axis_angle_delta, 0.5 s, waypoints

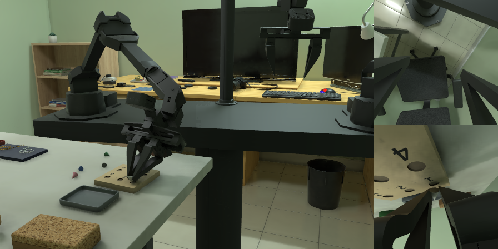R 535 -107 30, 70 -27 -66, 35 94 -2, 10. L 300 204 214, -6 -3 -100, -6 100 -2, 66. Camera 1140 148 300, -94 -22 -25, -22 97 -2

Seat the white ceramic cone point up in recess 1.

right position: 0.0 0.0 -0.2; rotation: -0.54 0.70 0.47 0.2; gripper: 2.5
left position: 0.0 0.0 0.0; rotation: -0.68 -0.50 -0.54 0.1
